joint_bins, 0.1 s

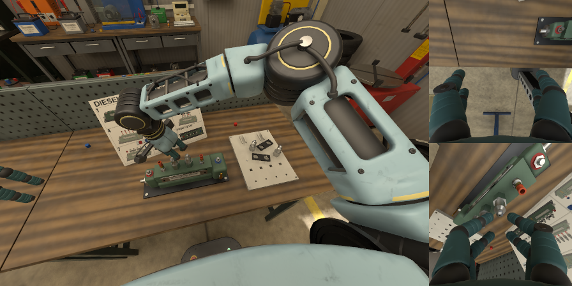R joints 114 -4 -111 86 105 -79 36, 437 59 190, 18 -17 -97, 68 73 0, 21, tips 18 -19 131, 19 19 131, -19 18 131, -19 -18 131. L joints 119 97 -90 124 -75 116 -59, 316 398 306, 0 0 -100, 0 -100 0, 112, tips 19 66 131, 19 -66 131, -19 -66 131, -19 66 131. Torso joints 782. Base. Head -13 52. Camera 127 -14 596, 60 -14 -78, -22 -98 0

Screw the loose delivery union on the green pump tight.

126 135 130 135 122 136 88 48 128 128 128 128 128 128 128 128 128 128 128 128 128 128 128 128 128 128 128 255 128 128 128 128 128 128 128 128 128 128 128 128 128 128 128 128 128 128
